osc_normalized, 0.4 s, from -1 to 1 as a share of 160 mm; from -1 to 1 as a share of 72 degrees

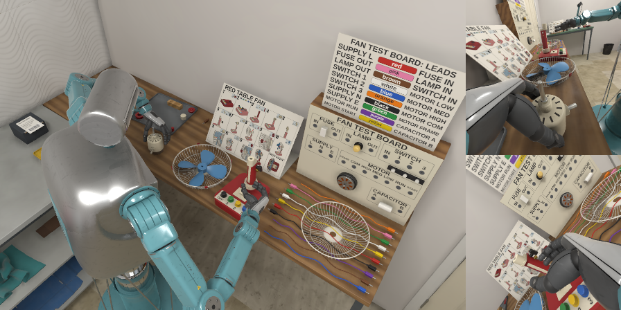R 479 -146 188, 20 98 0, 93 -19 -31, 37, tips 14 21 124, 21 73 125, 4 72 126. L 342 403 61, -34 -36 -87, -73 69 0, 84, tips 15 2 125, 21 -97 126, 4 -96 125. Base. Camera -113 -853 1281, 41 57 -71, 83 -56 2

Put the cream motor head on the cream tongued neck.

[0.000, 0.000, 0.000, 0.000, 0.000, 0.000, 0.23, 0.000, 0.000, 0.000, 0.000, 0.000, 0.000, 0.000, 0.000, 0.000, 0.000, 0.000, 0.000, 0.000, 0.000, 0.000, -0.47, 0.001, -0.034, 0.000, -0.001, 0.038, 0.001, 0.000, 0.041, 0.000, 0.000, 0.000, 0.000]
